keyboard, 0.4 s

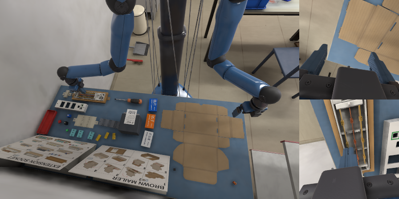R -572 877 523, 0 100 0, -17 0 -99, 0. L 441 814 287, 0 100 0, -100 0 -2, 94. Base. Camera 921, -9 89 44, 99 10 0

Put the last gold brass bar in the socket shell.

R> f8
